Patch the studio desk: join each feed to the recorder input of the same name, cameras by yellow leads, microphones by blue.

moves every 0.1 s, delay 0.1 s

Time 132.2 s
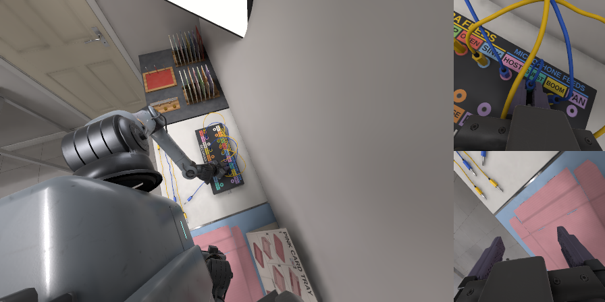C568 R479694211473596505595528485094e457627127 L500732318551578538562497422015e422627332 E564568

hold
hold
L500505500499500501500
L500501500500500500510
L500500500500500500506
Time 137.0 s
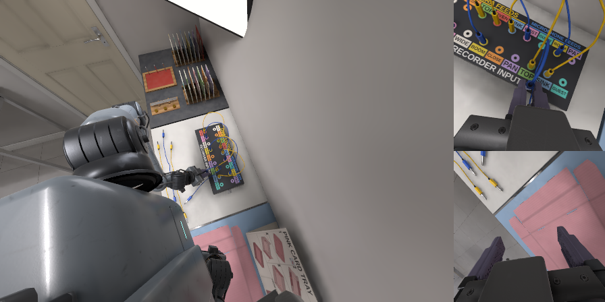C568 R479694211473596505595528485094e457627127 L471717304549579537560500420014e409620332 E564568

L525501506500511500500
L529501509500512500500
L530503512499512500500
L529504514499511500500
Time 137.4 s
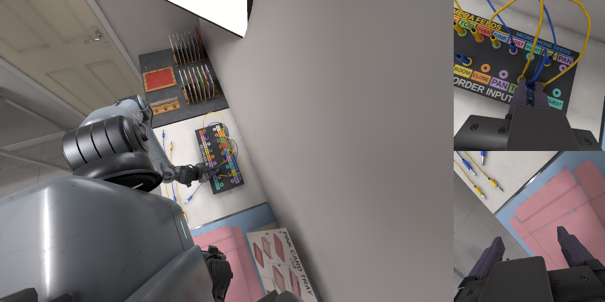C568 R479694211473596505595528485094e457627127 L485718308555579528545500411014e413616339 E564568

L527504516500509500500
L525503516500507500500
L523503516500505500500e512494509
L519503513500503500500
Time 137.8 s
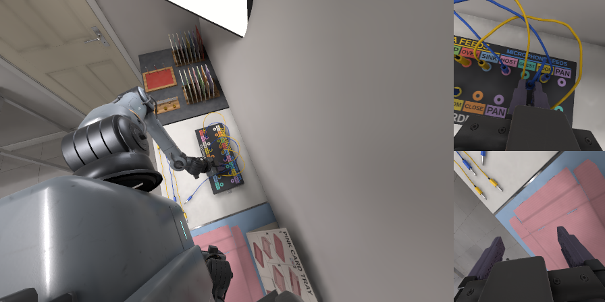C568 R479694211473596505595528485094e457627127 L494719314557579522535500406014e416613342 E564568

L514502509
L507501505
L504501503
hold
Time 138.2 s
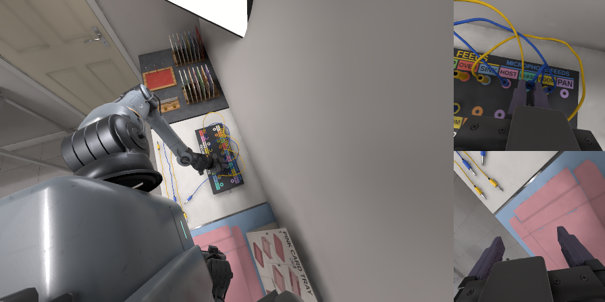C568 R479694211473596505595528485094e457627127 L499720318558579521534500406014e420613344 E564568

L500500500
hold
hold
hold
L499499496500498499500
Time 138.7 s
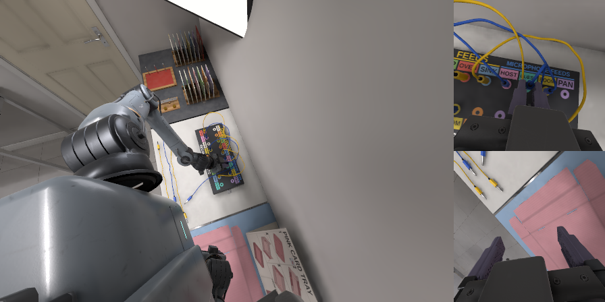C568 R479694211473596505595528485094e457627127 L499720318558579521534500406014e420613344 E564568

L498497491499495499500
L497497488499493500500
L497498488500491500500
L497500490500492500500
